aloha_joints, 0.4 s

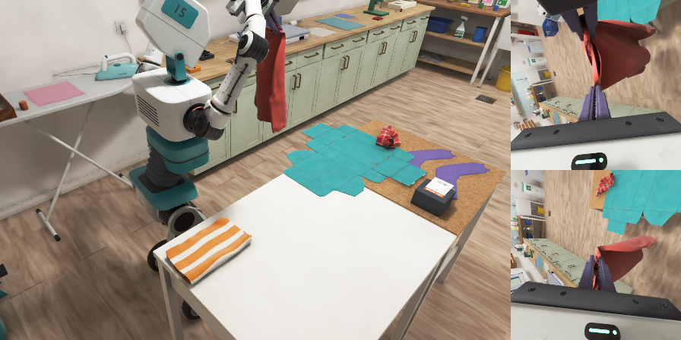R joints 150 13 -103 62 -66 87 133, 526 -62 698, 66 8 -75, -74 -8 -66, 9. L joints 150 14 -103 64 113 -86 -42, 527 65 698, 67 -9 -74, -74 0 -67, 4. Torso joints 322. Base. Camera -552 -1197 1099, 53 61 -59, 77 -64 3
[2.623, 0.249, -1.805, 1.120, 1.981, -1.508, -0.741, 0.03, 2.623, 0.226, -1.806, 1.090, -1.154, 1.525, 2.314, 0.07, 0.322, 0.000, 0.000, 0.000]

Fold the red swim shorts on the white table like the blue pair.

[2.624, 0.249, -1.805, 1.119, 1.981, -1.510, -0.740, 0.00, 2.623, 0.226, -1.806, 1.088, -1.154, 1.526, 2.311, 0.04, 0.322, 0.092, 0.000, 0.000]
